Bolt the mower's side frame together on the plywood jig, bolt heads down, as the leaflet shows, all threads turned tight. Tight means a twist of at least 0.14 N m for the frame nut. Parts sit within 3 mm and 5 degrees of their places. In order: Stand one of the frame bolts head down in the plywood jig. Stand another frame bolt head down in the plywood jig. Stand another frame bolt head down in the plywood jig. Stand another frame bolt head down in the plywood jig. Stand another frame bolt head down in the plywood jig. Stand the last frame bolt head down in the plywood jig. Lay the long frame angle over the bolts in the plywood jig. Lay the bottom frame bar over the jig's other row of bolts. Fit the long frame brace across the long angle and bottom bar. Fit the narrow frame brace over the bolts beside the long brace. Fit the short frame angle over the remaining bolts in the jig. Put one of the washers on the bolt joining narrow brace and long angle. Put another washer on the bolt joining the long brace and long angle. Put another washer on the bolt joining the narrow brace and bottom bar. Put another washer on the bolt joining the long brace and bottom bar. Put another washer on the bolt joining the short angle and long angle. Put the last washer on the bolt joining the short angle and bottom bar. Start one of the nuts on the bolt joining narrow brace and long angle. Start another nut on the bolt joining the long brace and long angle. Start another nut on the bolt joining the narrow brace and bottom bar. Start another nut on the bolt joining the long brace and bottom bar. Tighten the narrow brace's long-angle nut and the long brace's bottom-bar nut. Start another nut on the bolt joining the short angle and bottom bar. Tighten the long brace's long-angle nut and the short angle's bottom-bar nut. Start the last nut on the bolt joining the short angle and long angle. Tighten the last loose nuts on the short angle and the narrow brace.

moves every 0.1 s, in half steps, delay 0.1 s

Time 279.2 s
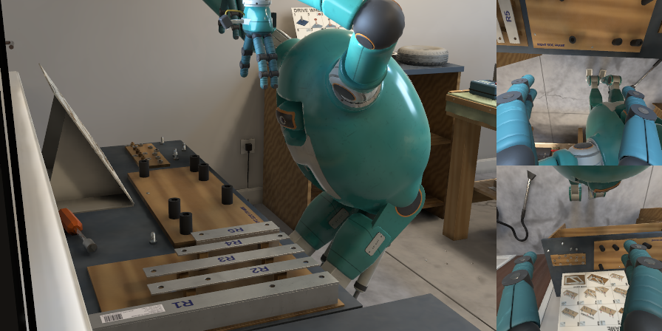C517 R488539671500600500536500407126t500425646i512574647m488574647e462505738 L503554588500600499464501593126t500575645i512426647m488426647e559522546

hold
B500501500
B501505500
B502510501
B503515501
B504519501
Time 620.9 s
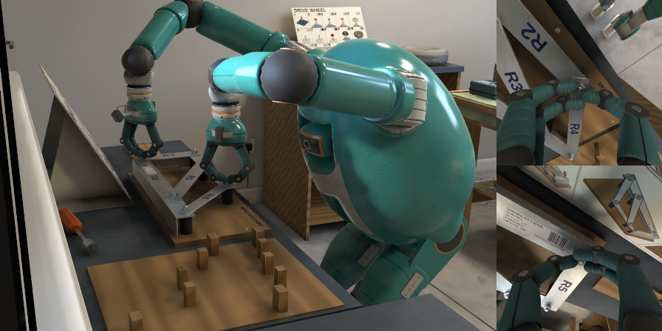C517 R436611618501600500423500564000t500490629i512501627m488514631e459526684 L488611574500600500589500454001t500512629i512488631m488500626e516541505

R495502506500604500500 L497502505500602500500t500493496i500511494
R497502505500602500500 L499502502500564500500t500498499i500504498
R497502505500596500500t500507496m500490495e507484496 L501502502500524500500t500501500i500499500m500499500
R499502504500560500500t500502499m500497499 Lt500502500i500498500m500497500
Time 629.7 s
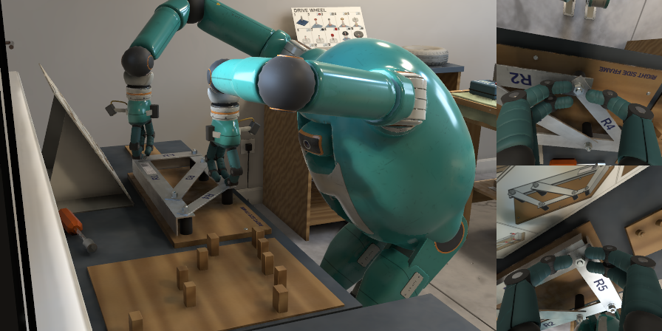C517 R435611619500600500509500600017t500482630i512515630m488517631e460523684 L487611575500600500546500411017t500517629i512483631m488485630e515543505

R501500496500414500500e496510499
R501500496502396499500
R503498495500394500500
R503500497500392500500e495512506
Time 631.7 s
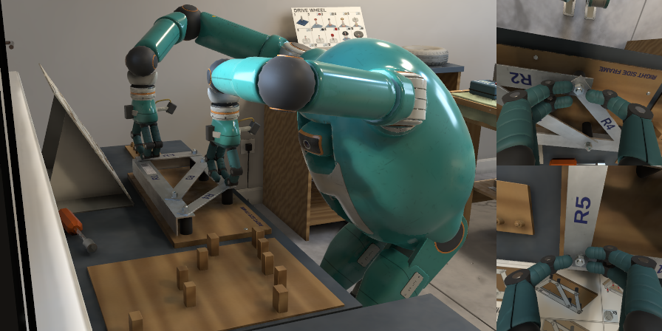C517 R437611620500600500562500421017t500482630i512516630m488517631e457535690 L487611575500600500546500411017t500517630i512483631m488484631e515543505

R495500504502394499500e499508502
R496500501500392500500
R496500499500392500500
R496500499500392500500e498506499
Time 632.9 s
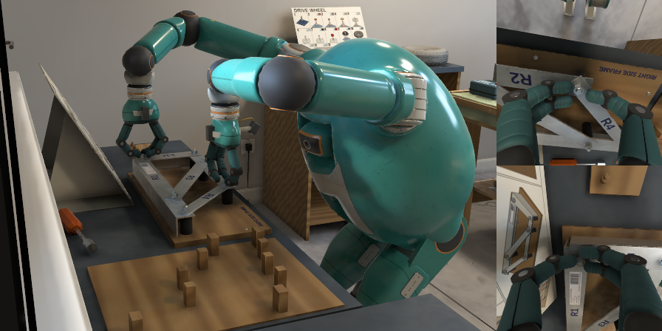C517 R435611620500600500589500546006t500488630i512508631m488514630e456539691 L487611575500600500546500411017t500517630i512483631m488484631e515543505

Rt500507496i500497497m500494498
Rt500510494i500495495m500491496
R500500500500508500500t500508495i500496497
R502500499500544500500t500508495m500491496
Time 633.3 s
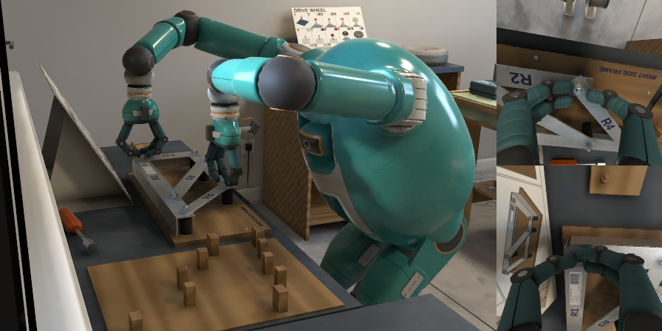C517 R435611620500600500589500545002t500489629i512504627m488513631e456539691 L487611575500600500546500411017t500517630i512483631m488484631e515543505

R504500501500584500500i500498500m500490496e504486499
R504500501500604500500t500509495
R506500498500608500500m500489495
R506500498500608500500t500509494i500499499
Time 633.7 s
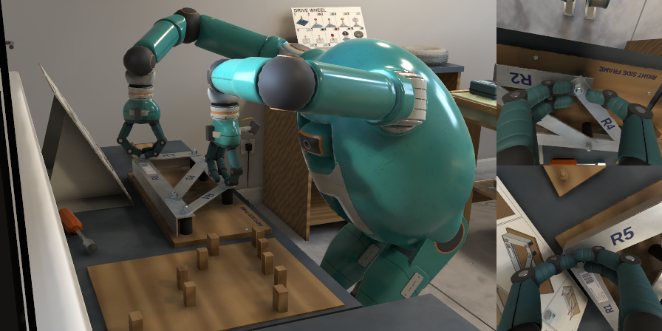C517 R436611621500600500599500485001t500489629i512501627m488513631e457537691 L487611575500600500546500411017t500517630i512483631m488484631e515543505

R505502496500606500500t500510494i500498499m500488494e503486497
R503502495500608500500
R503502495500606500500
R502502493498606501500e500494494
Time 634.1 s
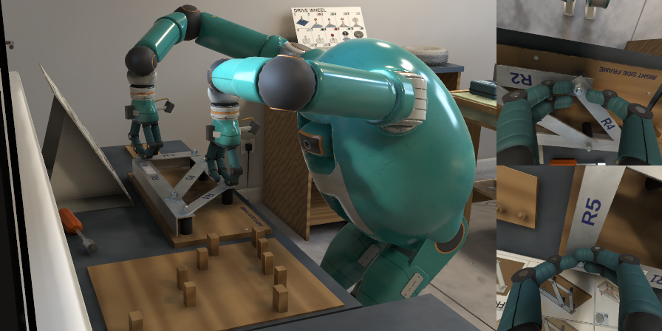C517 R437611620500600500565500424000t500490629i512501627m488514631e457535690 L487611575500600500546500411017t500517630i512483631m488484631e515543505

R500502494500608500500
R500502492500608500500e501488489
R498502492500608500500e501488489
R496502493498606501500e502488491
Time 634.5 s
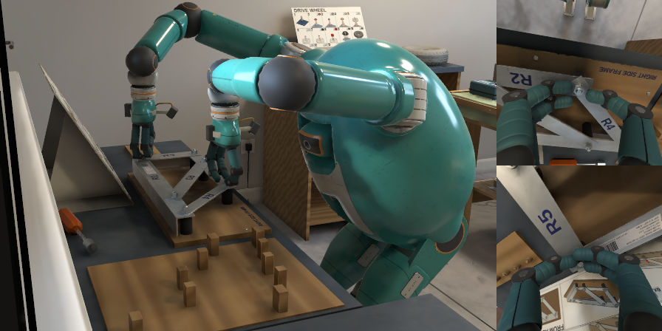C517 R438611619500600500480500402000t500490629i512500627m488513631e458533689 L487611575500600500546500411017t500517630i512483631m488484631e515543505

R496502493498606501500e502488493
R494502493500608500500e500494492
R493502496500608500500e501490489
R493502496500606500500
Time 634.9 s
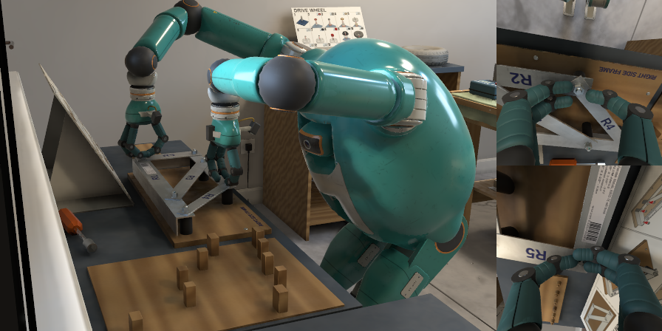C517 R437611618500600500415500447000t500490629i512500627m488513631e458531687 L487611575500600500546500411017t500517630i512483631m488484631e515543505

R491502498500606500500
R491502498498606501500e503490495
R492502500500606500500e504486493
R492502502500608500500e504486493
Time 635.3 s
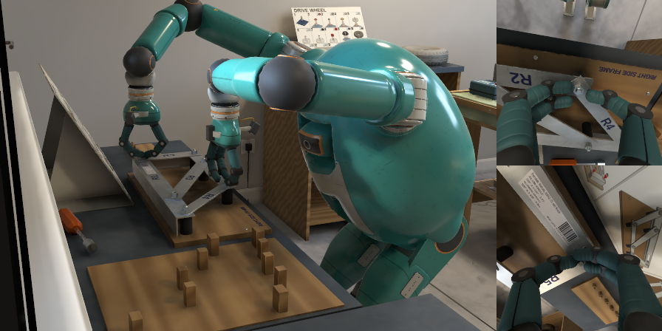C517 R436611618500600500403500525000t500490630i512500627m488513631e458529686 L487611575500600500546500411017t500517630i512483631m488484631e515543505

R492502502500608500500e505486496
R493502504500608500500m500487493
R495502506500608500500
R495502506500608500500e505486496
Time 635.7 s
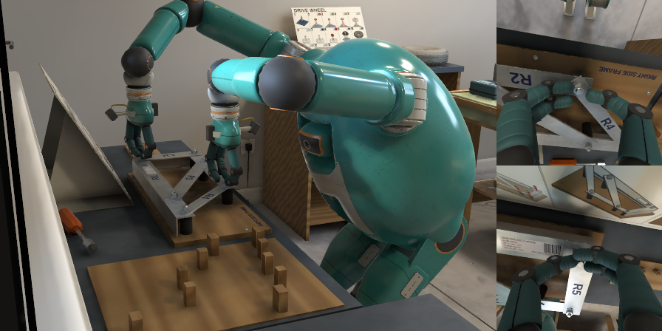C517 R435611618500600500452500588000t500490630i512500627m488513631e459526684 L487611575500600500546500411017t500517630i512483631m488484631e515543505

R497502505500600500500t500507496i500499500m500490495
R499502504500562500500t500502499m500496499
R501502502500522500500t500499500i500501500m500501500
Rt500498500i500503500m500502500
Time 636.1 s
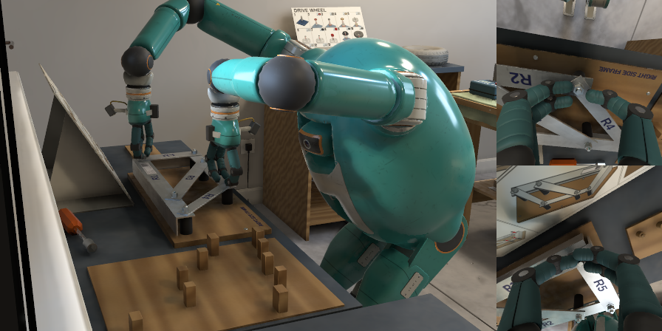C517 R435611619500600499508501600000t500489630i512500627m488513631e460523684 L487611575500600500546500411017t500517630i512483631m488484631e515543505

Rt500496500i500504500m500504500
R500500500500498500500t500495500i500505500m500505500
Rt500493500i500511502
Rt500496500i500511503m500500499
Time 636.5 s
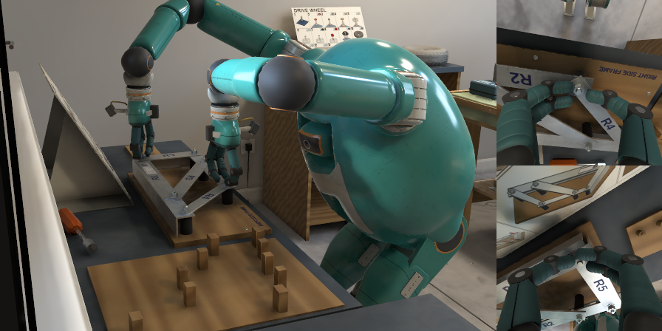C517 R435611619500600500508500600009t500485630i512504627m488517631e460523684 L487611575500600500546500411017t500517630i512483631m488484631e515543505

Ri500510503
hold
Rt500501500
R500500500500492500500 L500500500500492500500
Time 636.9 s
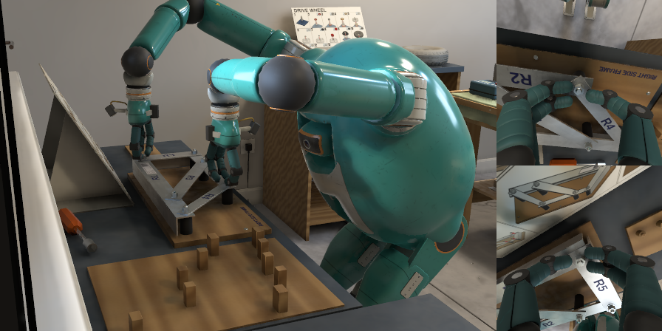C517 R435611619500600500508500600017t500482630i512515630m488517631e460523684 L487611575500600500546500411017t500517630i512483631m488484631e515543505

R499502498500456500500 L502500499500456500500
R501502496500416500500e496510499 L504500499500416500500e504488501
R501500496501400502500 L503500497500400500500
R503500497501396502500 L503498497500396500500
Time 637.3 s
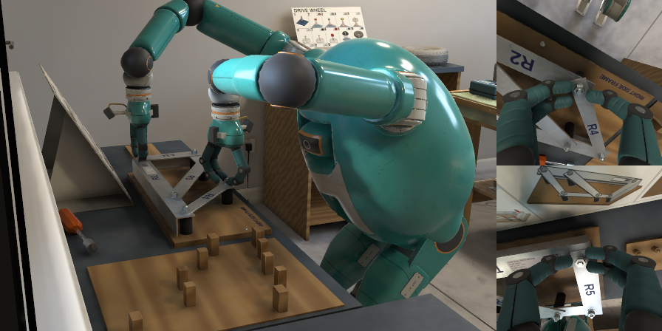C517 R435611618500600500466500594016t500483630i512516630m488517631e460525684 L488611574500600500579500438017t500517630i512483631m488484631e516542505

R504500499500396500500e495512504 L506500498500396500500e504486501
R504500499502396499500 L504500501500396500500
R504500499500396500500 L505500503502396499500
R504500499500394500500e497512505 L505500503501396498500e501484504
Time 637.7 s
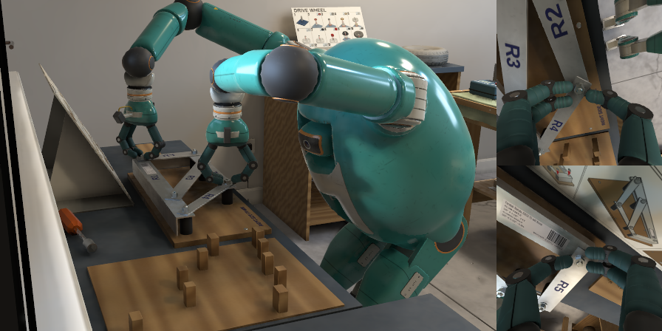C517 R436611618500600500409500542016t500483630i512516630m488517631e459527685 L489611574500600500599500512017t500517630i512483631m488484631e516539505

R504500501500394500500 L504500501499396498500
R504500501500396500500 L503500503500394500500
R504500501500396500500e498510507 L503500503500394500500
R502500501500396500500 L501500504500396500500
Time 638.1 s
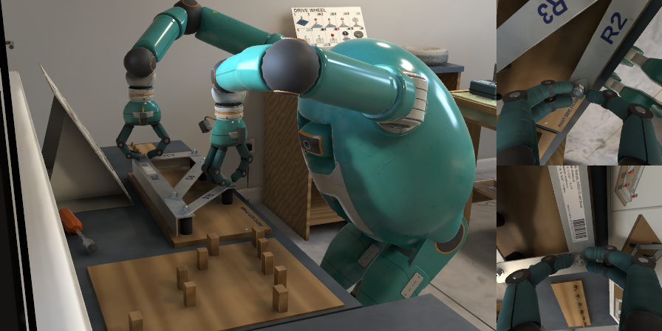C517 R436611618500600500404500473016t500483630i512516630m488517631e458531687 L490611575500600500568500573017t500517630i512483631m488484631e517537506

R503500503500394500500e499506504 L502500506500396500500e499482511
R504500505500394500500 L500500506500394500500
R501500504500396500500 L499500504500396500500
R499502504502396499500e497508505 L499500502500396500500e501484510
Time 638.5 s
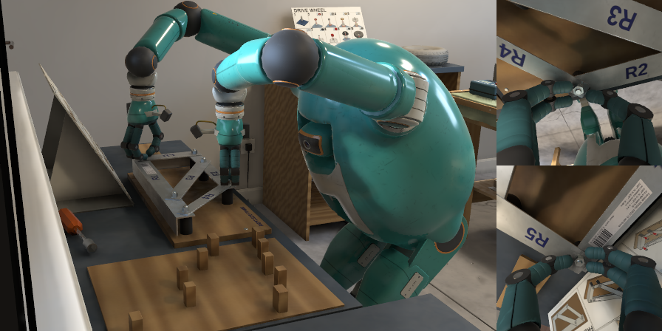C517 R437611619500600500460500408016t500483630i512516630m488517631e458532688 L490611576500600500486500599017t500517630i512483631m488484631e517533507

R499500504502396501500 L497500503500396500500
R499498504500394500500 L495498506500396500500
R499500504500394500500e500508506 L497500503499394498500e499482511
R497500503500394500500 L497500503502394499500
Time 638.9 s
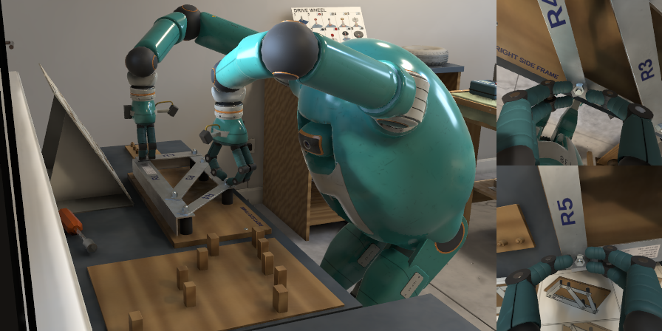C517 R437611620500600500528500404016t500483630i512516630m488517631e457535690 L489611576500600500427500568017t500517630i512483631m488484631e516530509

R497500503500396500500 L496500501500396500500
R497502503500396500500e499508504 L496500499499396498500e501480512
R497500503500396500500 L496500501500396500500
R496500501500394500500 L496500499500394500500
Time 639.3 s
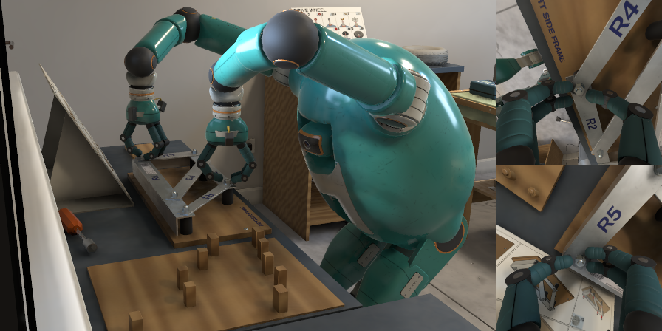C517 R436611620500600500592500462016t500483630i512516630m488517631e457537691 L488611576500600500401500485017t500517630i512483631m488484631e517526512

R496500499500394500500e498506499 L497500497500396500500
R495500497500402500500t500504500i500497501m500496500 L497500497500404500500t500496500i500504500m500504500
R498500499501440502500t500505500i500496501m500495500 L498500501500440500500t500495500i500505500m500505500
R500502500501480502500t500505500i500495500m500495500 L500500500i500505500m500505500
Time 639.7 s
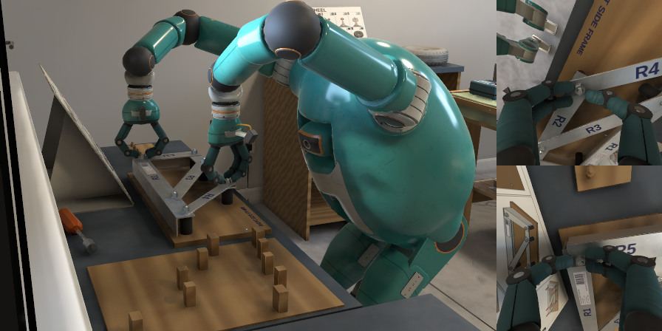C517 R435611620500600500594500533013t500484630i512515631m488515631e457538691 L487611576500600500436500423014t500516630i512485631m488485631e517523513

R500500500500496500500t500504500i500495500m500495500 L500500500500496500500t500501500i500505500m500505500
Rt500499500i500495500m500500499 Li500505500m500505500
Ri500495500m500501500 Li500500499m500505500
R498500501i500495500 Lm500505500
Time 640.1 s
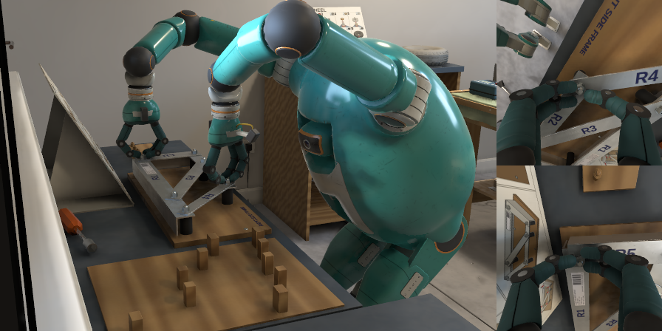C517 R436611620500600500593500537007t500487630i512509631m488513631e456539691 L487611576500600500439500421008t500515630i512489631m488491631e517522514

Rt500503498i500498499m500497499 Lt500497498i500503498m500502498
Rt500508495i500496496m500492496 Lt500491495i500508496m500505496
Rt500513492i500493494m500488494 Lt500486492i500513494m500508494
R500500500i500493495m500488494 Lt500486492i500514493m500509495
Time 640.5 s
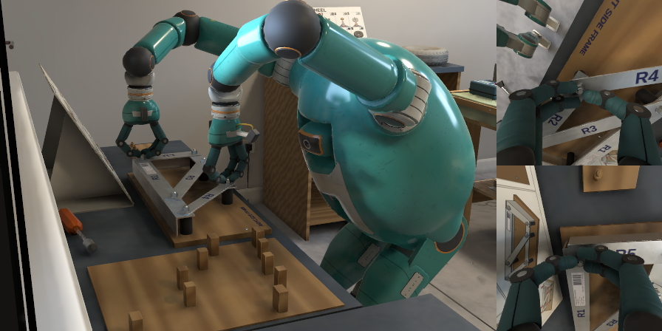C517 R435611620500600500593500537003t500489628i512505629m488513631e456539691 L487611576500600500439499421004t500514629i512489630m488496628e517522514

Rt500508495i500497499m500490495 Li500514493m500506497
R502500499500508500500t500505497i500502502m500492496 L501500502500508500500i500516492
R502500501500546500500 L502502501500544500500t500486491i500516491m500502499e499504498
R504500501500586500500e504488499 L503502503500584500500t500485491i500517491m500503499
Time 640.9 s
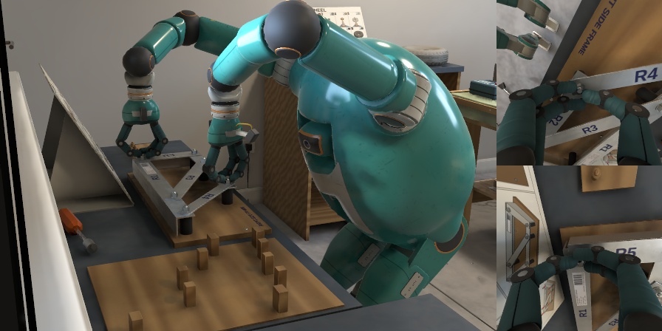C517 R435611620500600500595500530001t500489629i512501627m488513631e456539691 L487611576500600500434500425000t500513629i512489631m488502625e517522513

R506500500500606500500 L505502503500604500500i500518491
R506500498500610500500t500507496i500499499m500490495 L505502503500608500500
R505500496500608500500t500508495i500498499m500489495e501490498 L504502501500608500500e497516490
R505500496500610500500t500510494i500497498m500488494 L504502501500608500500
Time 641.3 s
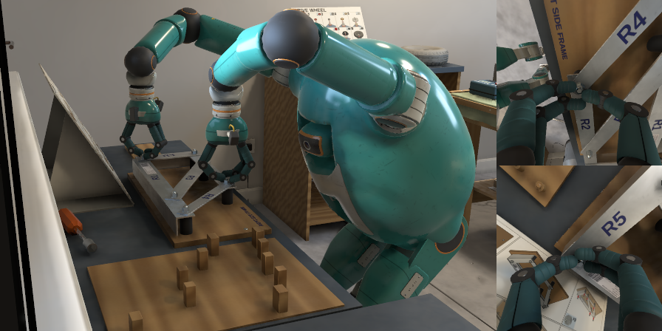C517 R436611621500600500589500454001t500489629i512502627m488513631e457537691 L488611577500600500400500491000t500512630i512488632m488502626e517526512

R503502495498610501500t500511493i500496498m500487493e501492496 L504504499501606502500t500485490i500520489m500504498
R503502495498610501500t500512492i500496498m500486492 L504504499502606501500
R500502494500608500500t500513491i500496498m500485491e502488491 L503504497500608500500e498518492
R500502494499608498500t500514491i500495498m500484491 L503504497500608500500
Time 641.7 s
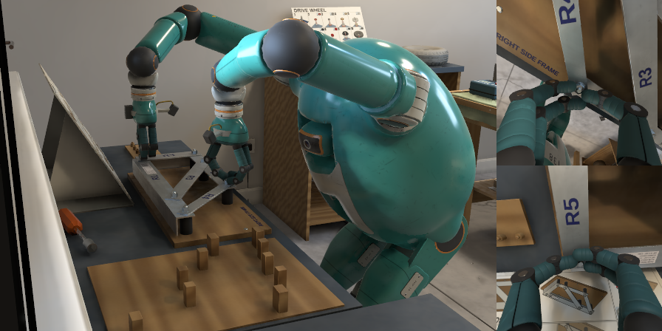C517 R437611620500600500526500403000t500489629i512500626m488513631e457535690 L489611576500600500425500566000t500511630i512488632m488502626e517530509

R498500492498610501500 L501504496500608500500e500514492
R496502493500610500500 L501504496500606500500
R496502493500610500500e501488489 L499504496500608500500
R494502493500610500500e503484489 L499504496500608500500
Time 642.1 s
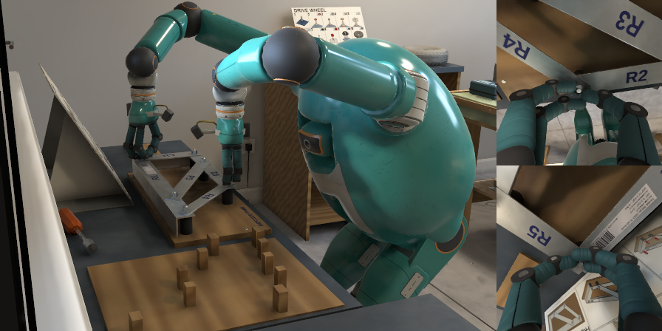C517 R438611619500600500447501415000t500490629i512498627m488513632e457533688 L490611575500600500495500600000t500511630i512488632m488502626e517533508

R493502496498610501500e502490493 L497504497502606499500
R493502496498610501500 L497504497502606499500
R491502498500610500500e502488491 L495504497500608500500e500512494
R491502498500608500500e503486489 L495504497500608500500
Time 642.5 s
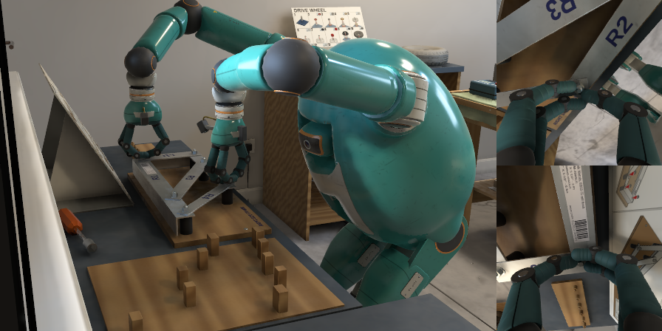C517 R437611618500600500402500482000t500490629i512498627m488513632e458530687 L490611574500600500569500573000t500511630i512488632m488502626e517537506

R492502500500610500500e504486493 L496504499500608500500
R492502502500610500500e505486494 L494504500500608500500
R492502502500610500500t500515490i500496497m500482490 L494504502500606500500
R493502504500610500500 L494504502500606500500e496514499
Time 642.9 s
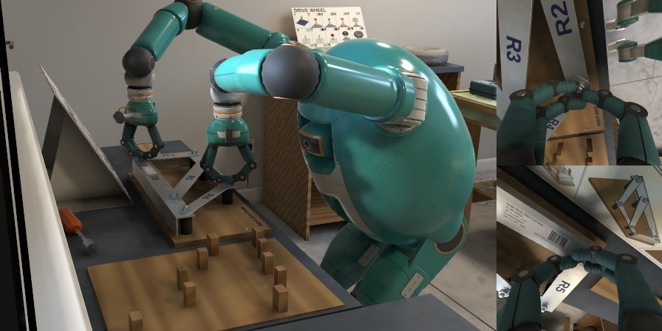C517 R436611618500600500420500560000t500490629i512498627m488513632e459527685 L489611574500600500600500500000t500511630i512488632m488502626e517539505

R495502506500610500500 L495504504500608500500i500521487
R495502506500602500500t500511493i500497498m500486493 L497504503500600500500t500489493i500516491m500503498
R497502505500564500500t500504498i500499499m500495498 L499504502499564498500t500496498i500506498m500501500
R499502502500524500500t500499500i500501500m500501500 L498504501499524498500t500501500i500499500m500499500
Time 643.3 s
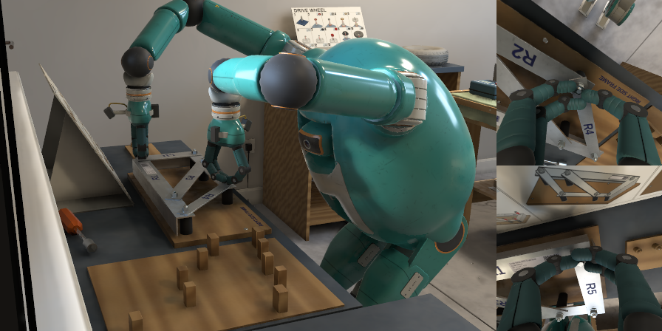C517 R435611619500600500484500599000t500490629i512498627m488514632e459525684 L488611574500600500574500433000t500512630i512488633m488502626e516542504

Rt500498500i500502500m500502500 L500504500t500502500i500498500m500498500
Rt500496500i500504500m500503500 Lt500503500i500496500m500496500
Rt500495500i500505500m500505500 Lt500505500i500495500m500495500
Rt500491500i500515502m500507499 Lt500510500i500491499m500484502
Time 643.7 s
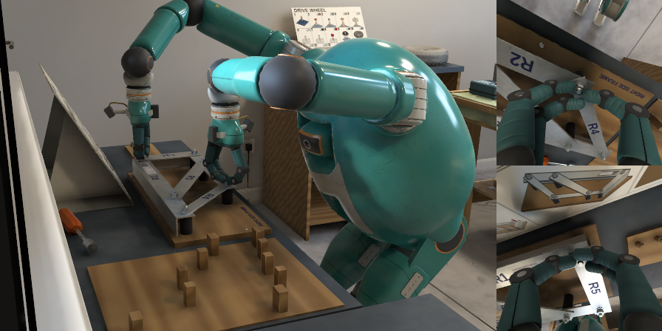C517 R435611619500600500489500599005t500487630i512501627m488516632e460525684 L488611574500600500570500429004t500514630i512486632m488500627e516543504

Rt500494500i500514503m500504499 Lt500505499i500493499m500485503
R500500500t500497500i500512503m500501499 Lt500502499i500498499m500487503
Rm500497499 Lt500498499i500502499m500493502
Rt500501500i500503501
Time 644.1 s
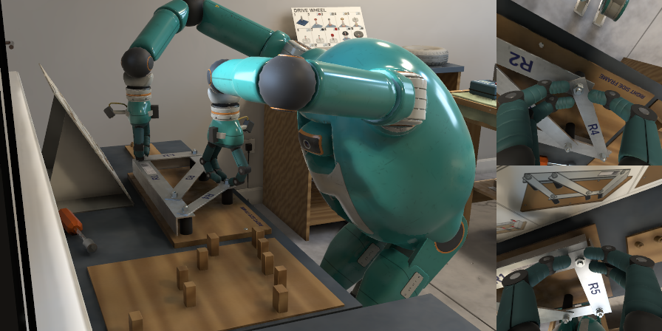C517 R435611619500600500489500599020t500480629i512515630m488520631e460525684 L488612574500600500571500429021t500520630i512480631m488485629e515543504

Ri500502501 Lt500499500m500498501
Rm500499500
R500500500500492500500e503494495 L500500500500494500500e501492502
R501500498500460500500 L500500500500462500500e501488504
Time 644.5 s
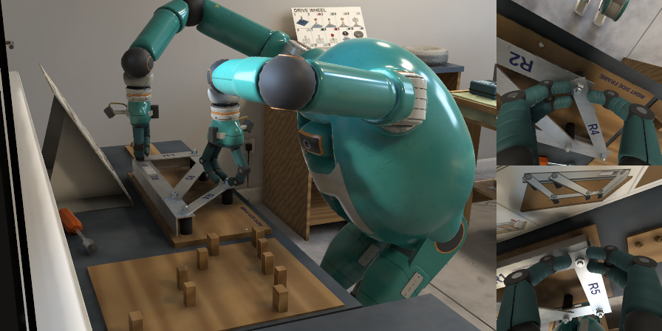C517 R435611619500600500488500599019t500481629i512517631m488518631e460525684 L488612574500600500571500430019t500519629i512482631m488483630e515543504

R503500497500428500500 L502500499500426500500
R503500497500412500500 L504500499500412500500
R501502498500410500500 L504502499500410500500
R501500498500408500500e497508503 L504500499500408500500e503486503
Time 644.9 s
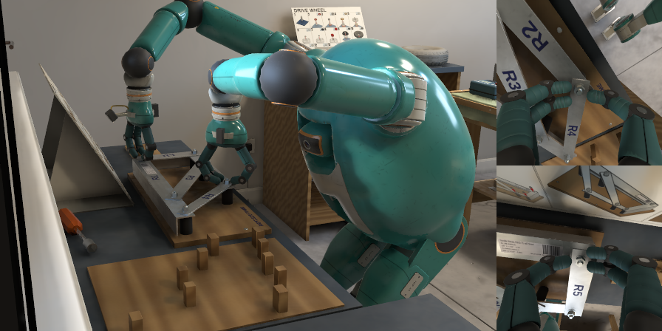C517 R435612618500600500438500579019t500481629i512517631m488518631e459526685 L488612574500600500597500476019t500519629i512482631m488483630e516541505

R504500499500410500500 L504500501500408500500
R506498498500408500500 L504500501500408500500
R504502501500414500500t500504500i500496500m500496500 L502502501500416500500t500496500i500504500m500504500e501488504
R502500499500448500500t500505500i500495500m500495500 L501500502500448500500t500495500i500505500m500505500
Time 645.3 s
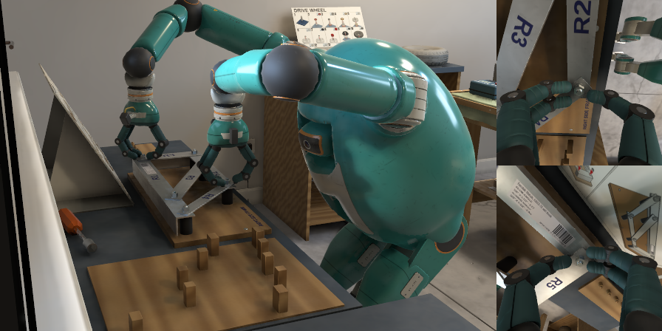C517 R436611618500600500405500530019t500481629i512517631m488518631e458529686 L489612574500600500593500536019t500519629i512482631m488483630e517539505

R500500500i500495500m500495500 Li500505500
R500500500500498500500t500504500i500495500m500495500 Lt500497500i500505500m500505500
Rt500503500i500495500m500495500 Lt500497500i500505500m500505500
Rt500503500i500495500m500499500 Lt500499500i500502500m500505500
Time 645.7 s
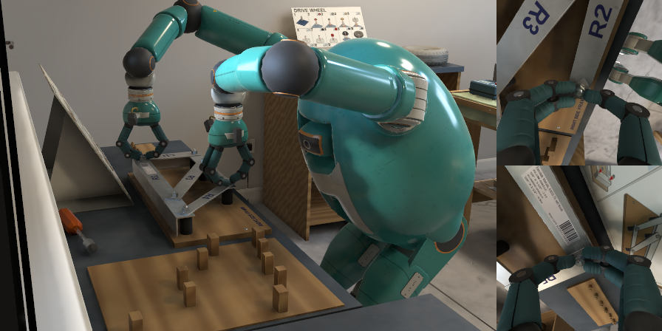C517 R436611618500600500400500507008t500487630i512511631m488512631e458530686 L489612574500600500583500556009t500514630i512487631m488488631e517537505

Rt500498500i500495500 Lt500502500i500500499m500505500
Ri500495500 Li500500499m500505500
Rt500505497i500497498m500494497 Lt500497498i500504498m500501499
Rt500512493i500494495m500490495 Lt500490495i500508496m500505496
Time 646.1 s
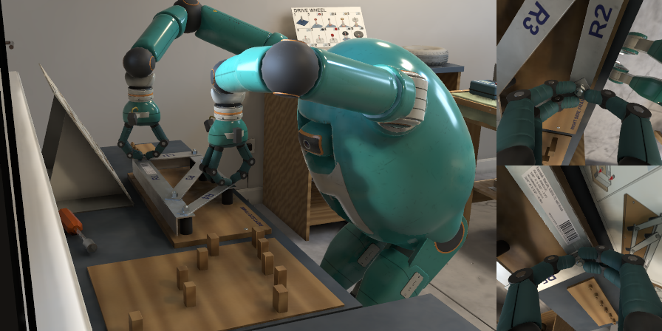C517 R436611618500600500400500507006t500486630i512506631m488512631e458530686 L489612574500600500583500556008t500515630i512487631m488494631e517537505

Rt500513492i500493494m500488494 Lt500485492i500512494m500508494
Rt500509494i500496497m500490495 Lt500489494i500511495m500506496
R498502499500506500500t500510494i500497499m500488494 L500500500500506500500t500493496i500509496m500501500
R496502499500544500500m500487494e503492495 L498500499500542500500t500495497m500497502
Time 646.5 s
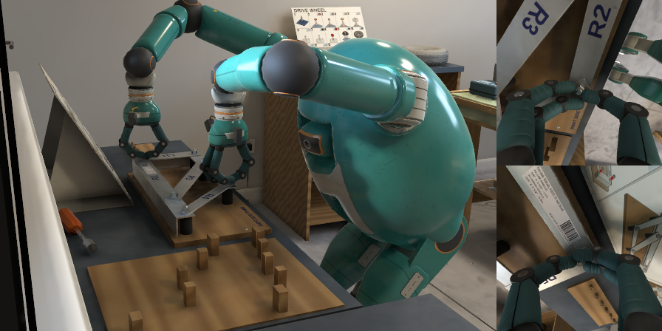C517 R436611618500600500400500508001t500489629i512500626m488512631e458530686 L489612575500600500583500555001t500512629i512487631m488500626e517537505

R496502499500582500500t500511494 L497502497500582500500
R494502502500600500500t500512492i500498499m500485492 L494502495500600500500t500494497i500510496m500500501e499514496
R495502504500598500500t500510494m500488494 L494502495499596498500t500494497i500508496m500501500
R497504503500564500500t500504498i500499500m500495498 L495502497500562500500t500497499i500503499
